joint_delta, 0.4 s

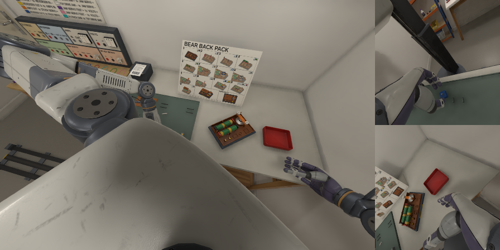R joints 46 69 -69 120 -98 35 -92, 443 -135 146, -18 89 -41, 79 -11 -60, 96, tips 15 -12 123, 21 106 124, 4 106 125, -13 107 122, -28 104 102. L joints 83 106 -126 125 105 -66 -117, 158 379 46, 0 0 -100, 53 85 0, 29, tips 15 -25 125, 24 -69 125, 6 -69 126, -10 -40 66, -21 -39 60. Torso joints 755. Base. Head 47 60. Camera 95 49 629, 33 36 -87, 74 -68 0

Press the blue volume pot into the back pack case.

R497499498497498497498500t500500500i500500500r500500500l500500500 L456458493473508556479499t500500500r500500499l499500499 T503 B500500500
